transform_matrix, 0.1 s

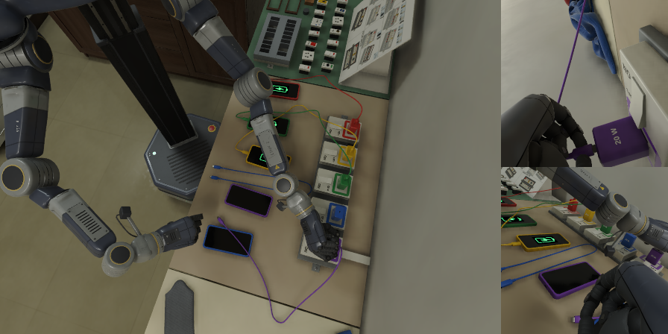R 553 -27 92, -29 31 -91, 19 95 26, 0, tips 17 41 104, 20 52 106, 7 44 65, -10 42 58, -22 41 53. L 813 322 100, 65 69 -32, -75 65 -12, 0, tips 16 -36 105, 19 -56 107, 7 -46 62, -10 -43 56, -22 -42 50. Base. Camera 779 92 920, -34 12 -93, 43 90 -4
right matrix: -0.939 0.188 -0.288 0.553 0.096 0.947 0.308 -0.027 0.330 0.261 -0.907 0.092; gripper: 0.000; thumb: 0.017 0.041 0.104; index: 0.020 0.052 0.106; middle: 0.007 0.044 0.065; ring: -0.010 0.042 0.058; little: -0.022 0.041 0.053
left matrix: -0.124 -0.747 0.653 0.813 -0.321 0.653 0.686 0.322 -0.939 -0.125 -0.321 0.100; gripper: 0.000; thumb: 0.016 -0.036 0.105; index: 0.019 -0.056 0.107; middle: 0.007 -0.046 0.062; ring: -0.010 -0.043 0.056; little: -0.022 -0.042 0.050
base: 0.000 0.000 0.000

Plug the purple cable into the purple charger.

right matrix: -0.939 0.189 -0.289 0.554 0.096 0.947 0.307 -0.026 0.331 0.260 -0.907 0.092; thumb: 0.017 0.040 0.105; index: 0.019 0.053 0.108; middle: 0.006 0.043 0.074; ring: -0.010 0.040 0.066; little: -0.021 0.039 0.060
left matrix: -0.125 -0.747 0.653 0.811 -0.321 0.653 0.686 0.324 -0.939 -0.124 -0.321 0.092; thumb: 0.022 -0.058 0.092; index: 0.024 -0.035 0.092; little: -0.022 -0.042 0.051
